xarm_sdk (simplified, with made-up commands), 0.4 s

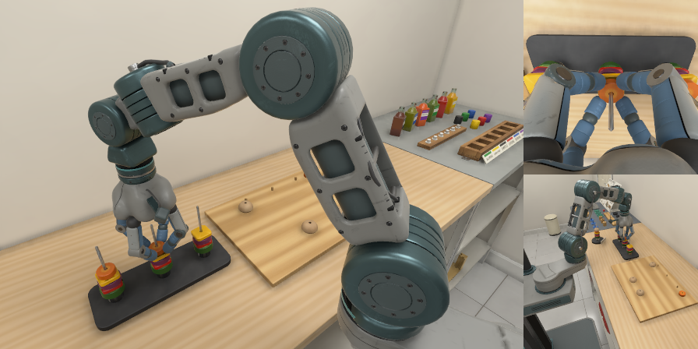R 581 241 97, 0 0 -100, 72 69 0, 26, tips 0 -22 156, 23 0 156, 0 23 156, -22 0 156. Base. Camera 115 343 516, 67 -53 -52, -62 -78 -1
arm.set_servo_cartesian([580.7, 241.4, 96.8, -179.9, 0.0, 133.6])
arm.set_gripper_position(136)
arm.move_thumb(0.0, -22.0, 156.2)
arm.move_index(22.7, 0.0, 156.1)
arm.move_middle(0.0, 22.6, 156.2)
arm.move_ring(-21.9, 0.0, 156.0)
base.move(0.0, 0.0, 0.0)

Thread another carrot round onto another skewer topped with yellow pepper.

arm.set_servo_cartesian([580.7, 241.6, 96.6, -180.0, 0.0, 133.6])
arm.set_gripper_position(206)
arm.move_thumb(0.0, -29.8, 157.4)
arm.move_index(28.9, 0.0, 157.5)
arm.move_middle(0.0, 29.2, 157.6)
arm.move_ring(-29.4, 0.0, 157.6)
